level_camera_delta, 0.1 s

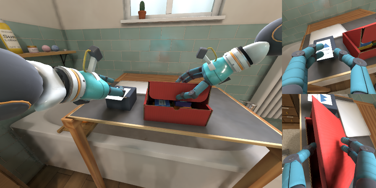R 149 145 322, -59 69 42, 31 -30 90, 61, tips 0 -40 146, 12 37 147, -12 39 147. L -90 122 294, 24 38 89, 89 27 -36, 25, tips 0 22 146, 12 -21 147, -12 -21 146. Base. Head 4 27. Camera 280, 0 46 89, 100 0 0

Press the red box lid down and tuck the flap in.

R500502501500500500485t500504500i500501500m500499499 L488498493499485509501t500500500i500500500m500500500 B500500500
